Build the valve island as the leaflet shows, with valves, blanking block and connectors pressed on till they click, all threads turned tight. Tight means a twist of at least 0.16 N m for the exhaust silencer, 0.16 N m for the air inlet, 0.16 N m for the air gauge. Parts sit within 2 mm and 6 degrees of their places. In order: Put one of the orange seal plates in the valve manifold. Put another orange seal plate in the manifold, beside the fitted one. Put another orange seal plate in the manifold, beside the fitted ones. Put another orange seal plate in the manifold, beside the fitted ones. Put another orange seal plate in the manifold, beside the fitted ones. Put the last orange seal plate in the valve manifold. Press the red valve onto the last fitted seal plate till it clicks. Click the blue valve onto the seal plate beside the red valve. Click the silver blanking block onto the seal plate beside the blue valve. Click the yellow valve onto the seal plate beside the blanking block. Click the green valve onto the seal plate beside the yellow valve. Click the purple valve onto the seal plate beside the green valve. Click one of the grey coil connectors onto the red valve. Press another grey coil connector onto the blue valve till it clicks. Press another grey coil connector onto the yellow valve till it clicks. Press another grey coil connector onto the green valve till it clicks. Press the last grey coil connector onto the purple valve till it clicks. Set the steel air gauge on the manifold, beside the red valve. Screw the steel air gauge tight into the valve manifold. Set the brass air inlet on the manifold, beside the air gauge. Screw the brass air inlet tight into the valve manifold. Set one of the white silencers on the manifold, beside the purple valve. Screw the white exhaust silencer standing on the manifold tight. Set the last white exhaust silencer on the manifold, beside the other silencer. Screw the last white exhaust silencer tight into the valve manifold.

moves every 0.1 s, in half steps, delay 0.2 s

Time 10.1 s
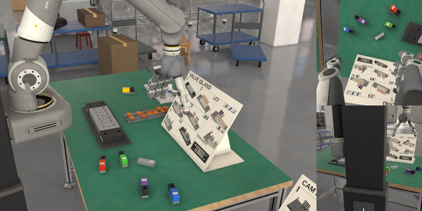C525 R510627536500600500445500583152t500408676i530590678m500590678r470590678e428503525

hold
B499500502
B496500508
B491500517
B487500526
B483499534
R498500502 B479499542
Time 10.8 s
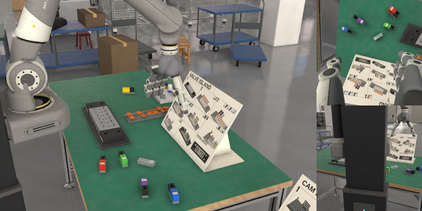C525 R508627538500600500443500582152t500408676i530590678m500590678r470590678e426503525

B475499547
B472499554
B469498561
B466498566
B463498569
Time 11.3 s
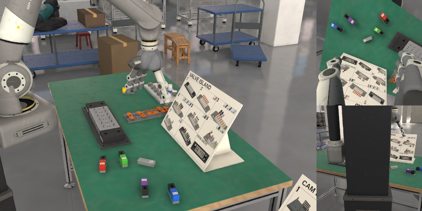C525 R488627553500600500428500569152t500408676i530590678m500590678r470590678e412503524

R500498498 B461497574
B460497578
R498500502 B459497578
B459497579
B459497581
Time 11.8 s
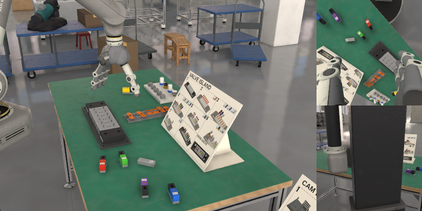C525 R454626567500600500411500546152t500408676i530590678m500590678r470590678e390503519

B459497580
B459497579
B460497576
B462497572
R502500500 B464497568
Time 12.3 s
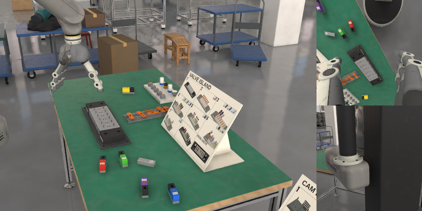C525 R419627571500600500402500520152t500408676i530590678m500590678r470590678e369503505

B467497563
B470498558
R502500500 B473498551
B476498545
B480499538
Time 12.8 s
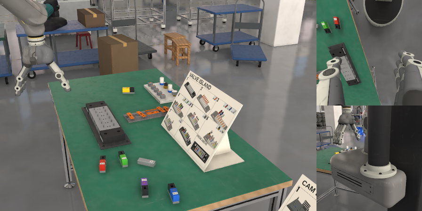C525 R384626565500600500400500492152t500408676i530590678m500590678r470590678e355503489

B484499530
B488499524
B492499516
R502500500
B503499500
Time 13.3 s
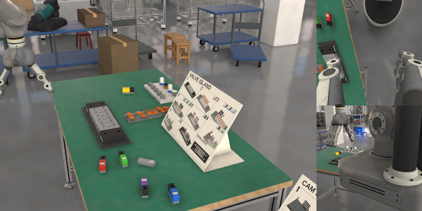C525 R369626559500600500402500480152t500408676i530590678m500590678r470590678e349503479

B510499495
B519499491
B527499487
R501502504 B535499483
B542499477
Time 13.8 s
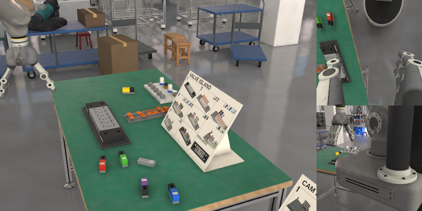C525 R372626563500600500401500483152t500408676i530590678m500590678r470590678e350503483

B548499472
B554498467
R502500500 B559498463
B563498461
B566498458
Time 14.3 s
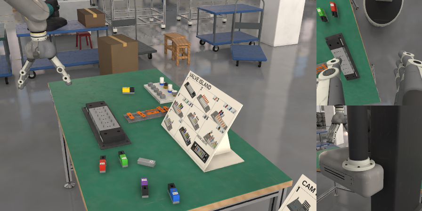C525 R385626586500600500400500495152t500408676i530590678m500590678r470590678e352503506

B568497456
B569497454
B568497456
B567498457
B565498458
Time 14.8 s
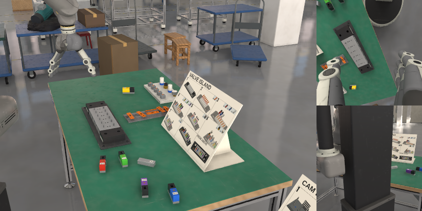C525 R405627612500600500401500510152t500408676i530590678m500590678r470590678e361503541

B562498458
B558498460
B553498464
B547498469
B540499474
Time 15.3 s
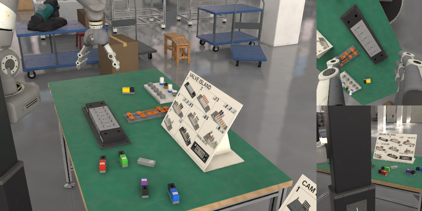C525 R430627635500600500404500526152t500408676i530590678m500590678r470590678e375503573

B533499479
B526499483
R498498500 B518500489
B509500495
hold
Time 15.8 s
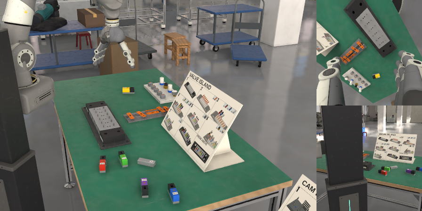C525 R448627648500600500407500536152t500408676i530590678m500590678r470590678e386503591

hold
hold
hold
hold
R500500498
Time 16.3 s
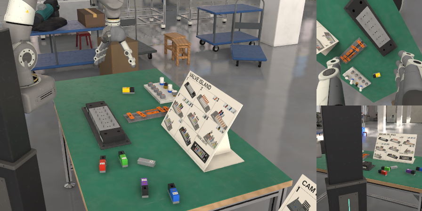C525 R448626649500600500407500536152t500408676i530590678m500590678r470590678e387503593

hold
hold
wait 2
Ri500506497r500506497
Ri500517492r500517492
Ri500522488r500522488
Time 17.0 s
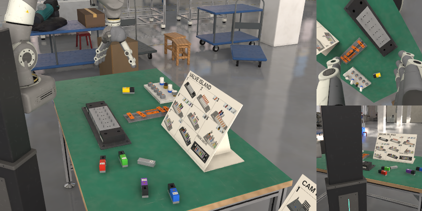C525 R448627648500600500407500537152t500408676i530590678m500590678r470590678e387503593

Ri500522487r500522487
Ri500517488r500517488
Ri500513490r500513490
hold
hold
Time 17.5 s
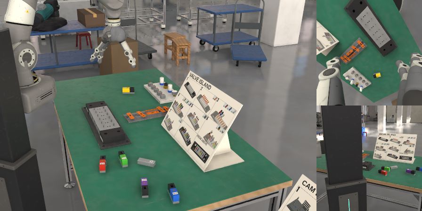C525 R448627648500600500407500537152t500407676i530618663m500590678r470618663e387503593

R504500499500504500500
R508504498500510500500t500504500m500496500
R511524496500518500500t500512500m500488500
R517548494500524500500
R523574495500532500500t500510499m500490499
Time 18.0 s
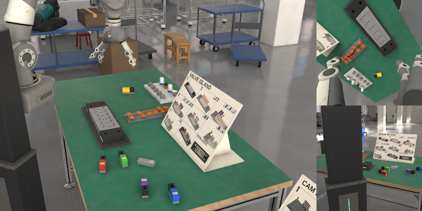C525 R449627648500600500408500539152t500408676i530624658m500590678r470624658e388503593

R529590492500540500500t500508499m500490499
R530598490500544500500t500507500m500489500
R530602490502544500500t500507500m500488500
R531604491502544498500t500507500m500487500
R529604492502542498500t500507500m500488500
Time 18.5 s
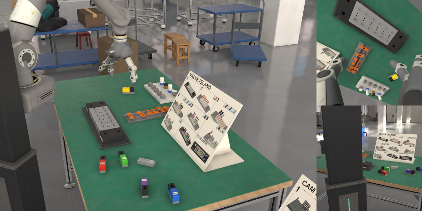C525 R455645647499600499424500565126t500423676i530624658m500572678r470624658e398511605

R525598493502536498500t500508499m500488500
R521588494502528498500t500508499m500495500e541556540
R513576495502520498500t500509500m500495500e533548532
R508562498502512500500t500509500m500497500e529540522
R504546499t500510500e523530514
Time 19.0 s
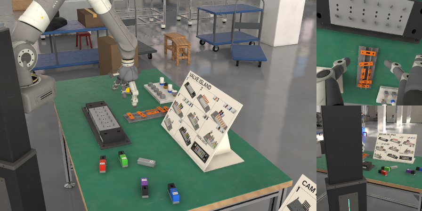C525 R463675644499600499456500590095t500435676i530624658m500553678r470624658e411527618

R502530498t500501500m500495500e515518505
R500514500t500510500i500498502m500479497r500498502e506508501
Rt500502500i500501499m500501500r500501499e502500500
Rt500504500m500506501
hold
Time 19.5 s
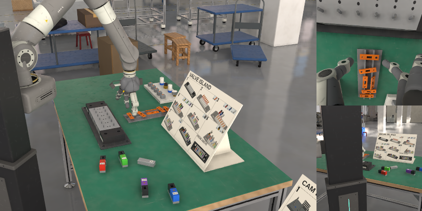C525 R464687644499600500461500592077t500444676i530624658m500544678r470624658e416534622

Ri500502498m500504500r500502498
hold
hold
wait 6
R498510500
R498520500500500498500
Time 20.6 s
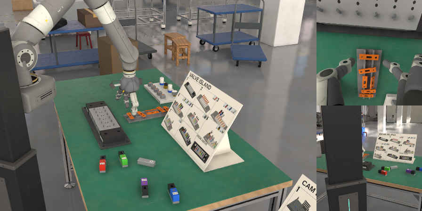C525 R464687644500600500461500592079t500447676i530623659m500550678r470623659e416534622

R500526500
R498528500t500504500i500502498m500496500r500502498
R500524498t500512500m500488500
R500516498t500512500
Rt500503500i500502498m500495500r500502498
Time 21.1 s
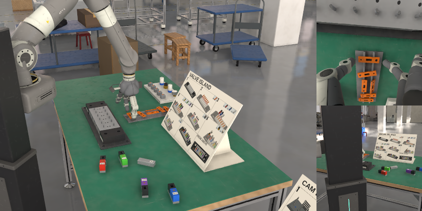C525 R464692644500600500461500592078t500448676i530623659m500549678r470623659e418537624

R500502500t500505499i500499501m500492499r500499501
Rt500507499i500495504m500488498r500495504
Ri500492506r500492506
Rt500509499i500491507m500487498r500491507
Ri500492506r500492506
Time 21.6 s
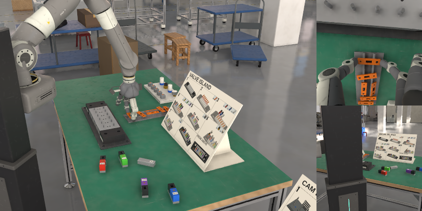C525 R464694644500600500461500592062t500456676i530620661m500541678r470620661e419539624

R500498498i500492505r500492505
R500482498498502500500i500496502r500496502
R497466495498508500500i500497502r500497502
R490460484500522500500i500494503r500494503
R485460468500538500500
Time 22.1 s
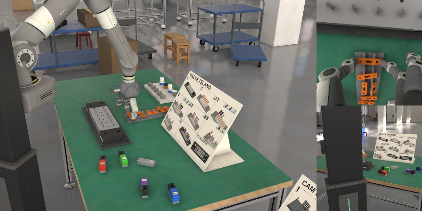C525 R464693644500600500461500592061t500456676i530607670m500540678r470607670e418538624

R478460452500554500500i500496502r500496502
R472462443500566500500i500496502r500496502
R466464438500572500500i500496502r500496502
R466468436498574502500
R466476434498576502500e463474491
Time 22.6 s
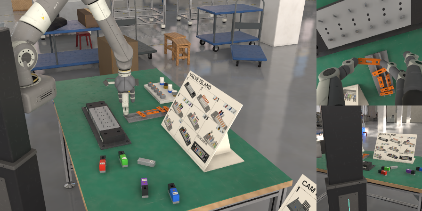C525 R459681634501600500502500600061t500456676i530601674m500540678r470601674e411527619

R464486434498576500500i500497501r500497501e468480494
R462494436498574500500e480484492
R463500438500570500500e490488492
R468506445500560500500e497494495
R473510457498548502500e503500495
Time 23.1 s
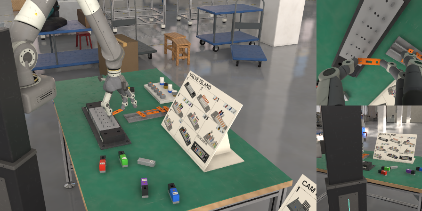C525 R449676616500600500569500573061t500456676i530595676m500540678r470595676e402519615

R479518470498534502500e514508497
R488526480498522500500e525512501
R494530489500510500500e529516502
R497526496500502500500e527516501
R500514500e514510499
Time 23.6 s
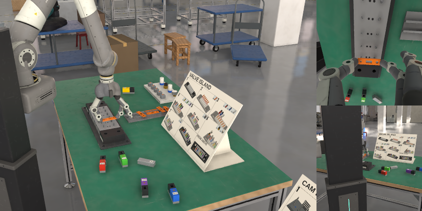C525 R442679605500600500592500540061t500456676i530595676m500540678r470595676e405519614

Re504502499
R500500500
hold
hold
hold
R500502498502500500500
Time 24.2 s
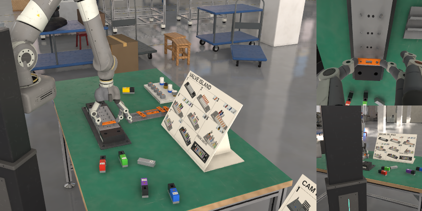C525 R442683605500600500593500537061t500456676i530595676m500540678r470595676e409522614

R499504496
R499508496
R500510500t500507499m500490499
Rt500503500m500496500
Rt500499500m500501500
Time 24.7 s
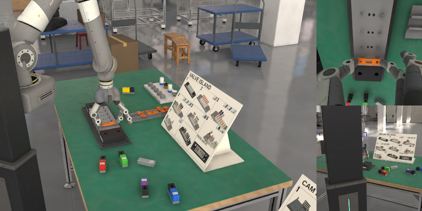C525 R442685604500600500593500537061t500456676i530595676m500540678r470595676e411522612

R500500500t500498500m500502500
Rt500497500m500503500
Rt500496500m500504500
Rt500495500i500513493m500505500r500513493
Rt500497500i500517491r500517491
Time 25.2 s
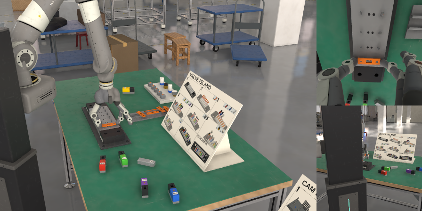C525 R442685604500600500593500537066t500454676i530595676m500543678r470595676e412522612

Ri500517490m500502500r500517490
R500498500i500516489r500516489
R500482500i500513490r500513490
R503464504500504500500t500497500i500510492m500503500r500510492
R512462516500516500500
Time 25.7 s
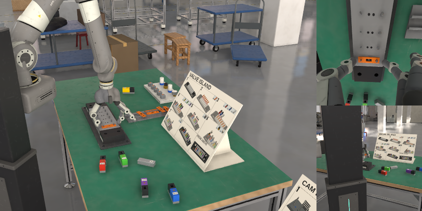C525 R442685604500600500593500537073t500451676i530617663m500547678r470617663e411522612

R525468532500528500500
R541480549498542500500i500501499r500501499
R550490561498554500500
R556498570500560500500
R558504574500560500500e480558572
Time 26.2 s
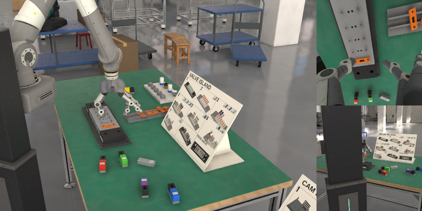C525 R447676611500600501599500516078t500448676i530624657m500550678r470624657e400521619

R560508573500560500500
R559510576500562498500
R556512572500560498500
R555514568502558498500
R550514561502552498500
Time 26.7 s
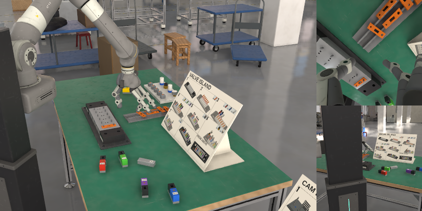C525 R465678633499600499588500453078t500448676i530625657m500550678r470624657e395537638

R544514552502544498500
R533518540502534500500
R524524528502524500500
R513526516502514498500
R503524505
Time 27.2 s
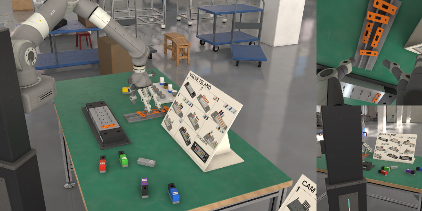C525 R476682647499600499561500421078t500448676i530625657m500550678r470625657e397554647

R498516500
hold
hold
hold
hold
R500510498
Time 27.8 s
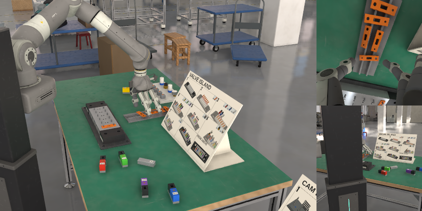C525 R477687649500600500558500418078t500448676i530625657m500550678r470625657e398558649

R499520496500498502500
R500526498
R500526500t500504500m500496500
R500522498t500512500m500488500
R500514498t500503500i500499501m500495500r500499501
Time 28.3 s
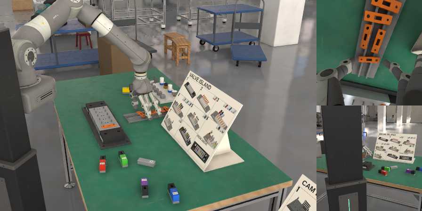C525 R477690648499600500559500419078t500448676i530625657m500550678r470625657e400560649

R500508500t500502500i500500499m500498500r500500499
Rt500501500m500499500
Rt500504499i500499501m500494499r500499501
Rt500507499i500497503m500489498r500497503
Rt500509499i500493505m500486498r500494505
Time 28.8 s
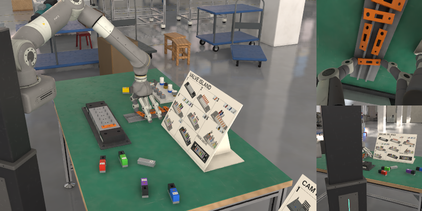C525 R477694648499600500559500419066t500454676i530624657m500543678r470624657e401563649

Ri500492506r500492506
R500498500t500508499i500492506m500487498r500492506
R498482498t500508499i500492505r500492506e490492502
R495464495500496500500i500492505r500492505
R483460485500482500500i500492505r500492505
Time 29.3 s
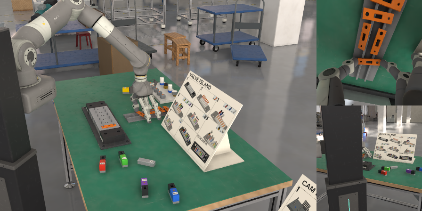C525 R477694648499600500559500419061t500456676i530616664m500541678r470616663e401563649

R470464472500468500500i500494504r500492505
R455466460500456500500i500494504r500492504
R445466450500446500500i500494504r500492504
R437466444498438500500i500494504r500493504
R437468442498436500500i500493504
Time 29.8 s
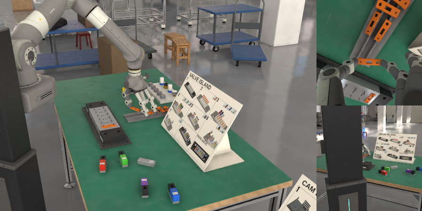C525 R469683641500600501579500439061t500456676i530604671m500541678r470602672e397550645

R435474442498436502500i500493503r500495503
R434480440498436502500
R435488442498438502500e495446448
R437496446498442502500
R445502454498450500500
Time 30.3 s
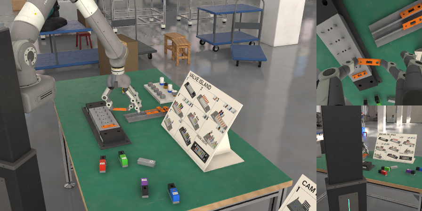C525 R451676625500600500600500496061t500456676i530594676m500541678r470595676e394528631

R457508462498460500500
R468518472498472502500
R480528484500482502500
R490530492
R497526496500498500500
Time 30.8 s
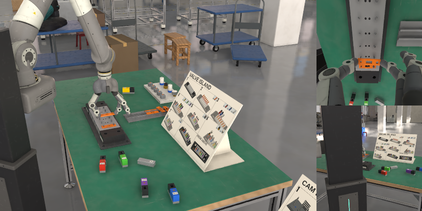C525 R439679614500600500594500535061t500456676i530594676m500541678r470595676e397520619

R500514498
R500504500
hold
hold
hold
hold
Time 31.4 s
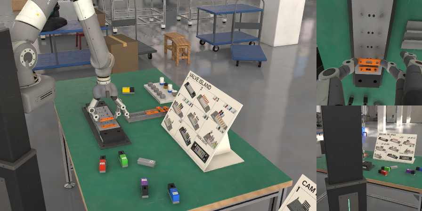C525 R438683613500600500593500537061t500456676i530594676m500541678r470595676e403522619

R500502500
R500504500
R500508500
R500510500t500507499m500489498
R500506500t500503500m500496500
R500502500t500499500m500501500
Rt500498500m500502500
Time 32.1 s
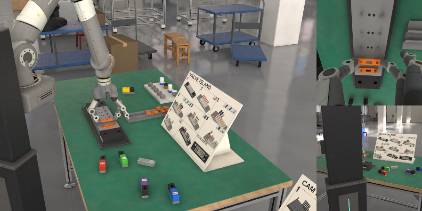C525 R438685613500600500593500537061t500456676i530594676m500541678r470595676e404523619

Rt500497500m500503500
Rt500496500m500504500
Rt500495500i500513494m500504500r500512494
Rt500497500i500520489r500519489
Rm500502500r500523486
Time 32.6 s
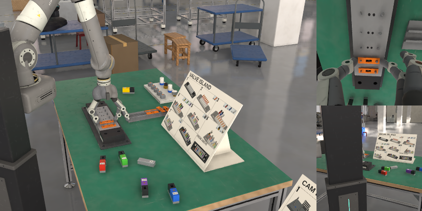C525 R438685614500600500593500537066t500454676i530594676m500543678r470595676e405523619

R500498500i500516489r500516489
R500484502500502502500i500512491r500511491
R503466504t500497500i500509493m500503500r500505495
R513460516500510500500i500505496r500503497
R529466531500520500500t500498500i500503497r500503497
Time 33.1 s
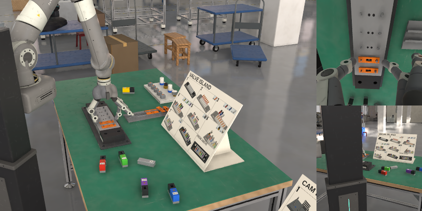C525 R438685614500600500593500537073t500450676i530617663m500547678r470620662e403522619

R548478553498530500500r500506494
R561490569498538500500e474540561
R569500577500540500500e487554564
R572508579500540500500
R574512579500540498500
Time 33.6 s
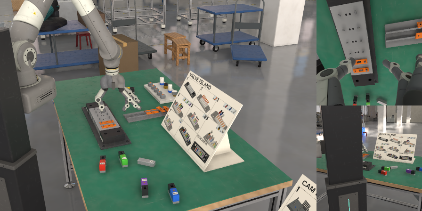C525 R448676625499600500599501515078t500448676i530624657m500549678r470618663e394525627

R574514580502540498500
R574514579502540498500
R577514576502540498500
R579514573502542500500
R583516566502542500500
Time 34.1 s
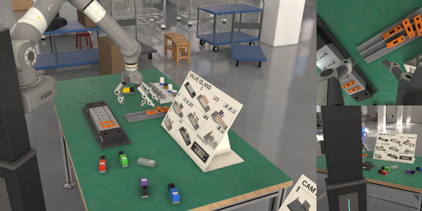C525 R468679647499600499597501476078t500448676i530624657m500550678r470619662e396544642

R590518557502542498500
R593520546502544498500
R591516532504548497500
R587508516504550497500
R574498501504548497500
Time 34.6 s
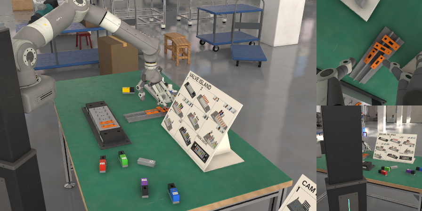C525 R491684664499600499579500439078t500448676i530624657m500550678r470619662e408567648

R557492488504544497500e534532487
R541492483502538498500
R527500482502528498500
R514512489502516500500
R505518495
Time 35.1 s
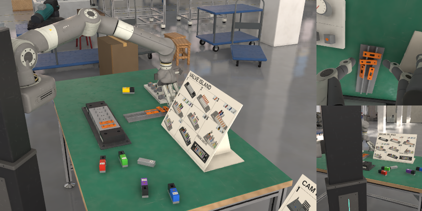C525 R509683664499600500545500411078t500448676i530624657m500550678r470619662e420580644

R500516498
hold
R500500500
hold
hold
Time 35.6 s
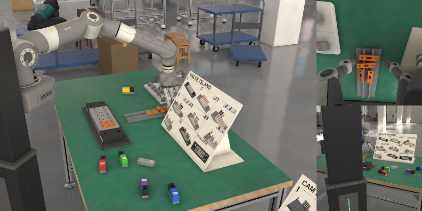C525 R511687663499600500539501408078t500448676i530624657m500550678r470619662e421582643

hold
R498510500500502498500
R498520500
R498526500
R500526500t500504500m500496500
R500522500t500512500m500489500
